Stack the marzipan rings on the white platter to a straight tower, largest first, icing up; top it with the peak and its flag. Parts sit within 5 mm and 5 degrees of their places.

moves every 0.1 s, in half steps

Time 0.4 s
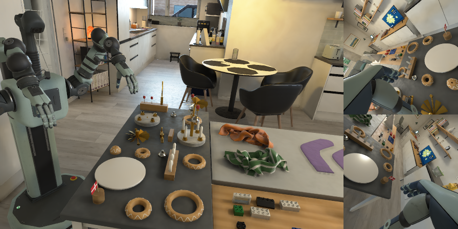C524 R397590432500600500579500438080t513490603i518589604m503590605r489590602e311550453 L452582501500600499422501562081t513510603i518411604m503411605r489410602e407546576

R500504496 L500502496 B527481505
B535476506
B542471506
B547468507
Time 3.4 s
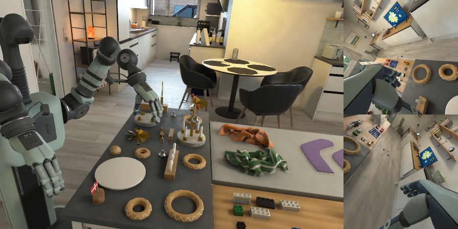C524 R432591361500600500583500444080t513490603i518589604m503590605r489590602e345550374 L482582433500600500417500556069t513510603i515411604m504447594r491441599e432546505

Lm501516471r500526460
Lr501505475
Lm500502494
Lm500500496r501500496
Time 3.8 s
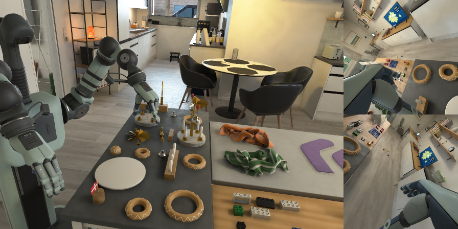C524 R432591361500600500583500444080t513490603i518589604m503590605r489590602e345550374 L482582433500600500417500556060t513511603i513412604m505463565r491466558e432546505

L502508499t500497501i500503501r500500498
L512528492499502498500t500494501i500507500
L524552485499506498500t500492500i500509496
L534572478497508499500t500490495i500510491
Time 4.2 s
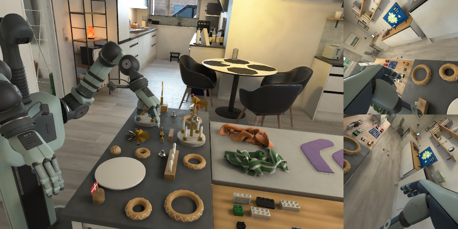C524 R432591361500600500583500444080t513490603i518589604m503590605r489590602e345550374 L485588431501600500419501558051t513505604i513421605m505463562r491466556e435548505

L539580474497508499500t500489490i500509488
L539582474498508496500t500489487i500509490
L539582474498508496500t500490491i500503495
L539582474497508497500t499496495i500503498
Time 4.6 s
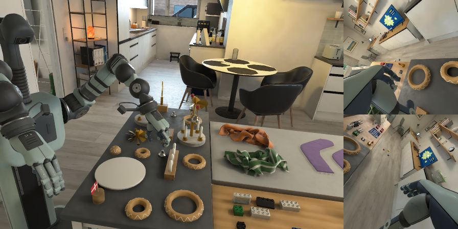C524 R432591361500600500583500444080t513490603i518589604m503590605r489590602e345550374 L494607424503600498422503563031t513491592i513432592m505463562r491466556e444556502

L539582474497508497500t500497498i501504499
L539582474497508497500t500498499i500501499
L536582473497508497500t501492499i501505499m500501499r500500498
L536582473497508497500t500498500i500501501m500501500r500499500e533556472
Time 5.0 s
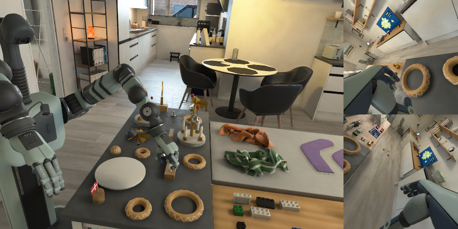C524 R432591361500600500583500444080t513490603i518589604m503590605r489590602e345550374 L503625418504600496426506567025t513486590i513435591m505463562r491466555e452566498

L533578476497508499500t500496499i500505499m500500499r500500499e532556473
L527570481499508498500t500502500i500499500m501500500r500500501e524550476
L518556487498506496500i500499500
L510540493m500500501
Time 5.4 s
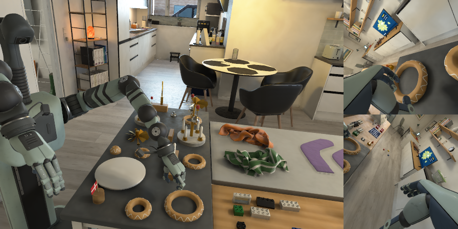C524 R432591361500600500583500444080t513490603i518589604m503590605r489590602e345550374 L509641413505600495430507571023t513485590i514436591m505463562r491466555e457576493

L504522498
L500508500
hold
L498500501500502500500
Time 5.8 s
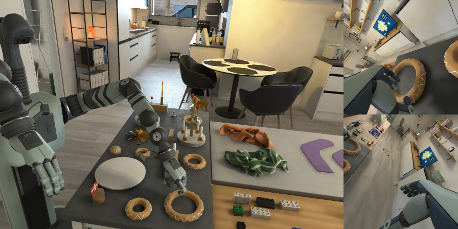C524 R432591361500600500583500444080t513490603i518589604m503590605r489590602e345550374 L510644413506600495430508571024t513486590i513436591m505463563r491466556e458578492

hold
hold
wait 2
L496496502
hold
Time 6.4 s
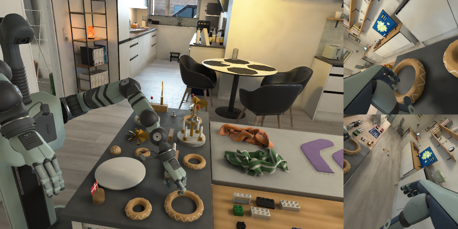C524 R432591361500600500583500444080t513490603i518589604m503590605r489590602e345550374 L510644413506600495431508572024t513486590i513436591m505463563r491466556e458578492

L496496502
hold
hold
L496512502
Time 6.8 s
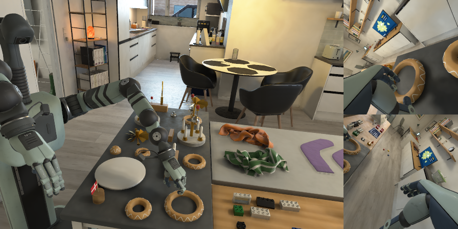C524 R432591361500600500583500444080t513490603i518589604m503590605r489590602e345550374 L510644413506600494431508572024t513486590i513436591m505463563r491466556e457578493

L495526502
L496534502
L498532501
L498524501
